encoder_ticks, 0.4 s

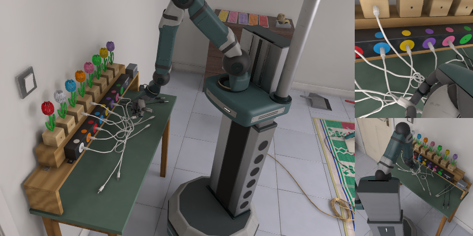R joints 34 38 137 -22 59, 420 -200 189, 37 37 -85, 14 -93 -34, 1, tips 18 34 107, 19 54 109, 6 45 63. Torso joints 730. Base. Camera 877 855 1040, -44 -68 -59, -86 50 7
2437,2477,3608,1792,2723,1,18,34,107,19,54,109,6,45,63,730,0,0,2048

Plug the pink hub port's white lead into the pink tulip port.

2482,2438,3456,2094,3051,0,19,43,103,20,46,103,6,45,63,730,0,0,2048
